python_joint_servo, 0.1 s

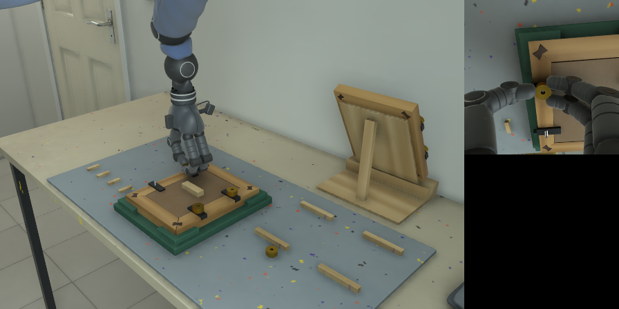R joints 104 20 -126 98 -58 9 -97, 779 -78 62, 1 0 -100, -14 -99 0, 14, tips 0 -20 158, 15 16 159, -15 18 160. Torso joints 720. Base. Camera 154 -921 614, 61 66 -44, 73 -68 -1
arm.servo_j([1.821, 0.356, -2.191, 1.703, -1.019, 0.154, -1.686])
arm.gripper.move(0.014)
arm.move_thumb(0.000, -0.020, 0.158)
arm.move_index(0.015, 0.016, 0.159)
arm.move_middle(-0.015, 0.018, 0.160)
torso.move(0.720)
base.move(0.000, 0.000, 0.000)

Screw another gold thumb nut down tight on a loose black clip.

arm.servo_j([1.785, 0.379, -2.129, 1.696, -1.078, 0.131, -1.256])
arm.gripper.move(0.000)
arm.move_thumb(0.000, -0.016, 0.156)
arm.move_index(0.015, 0.014, 0.159)
arm.move_middle(-0.015, 0.014, 0.158)
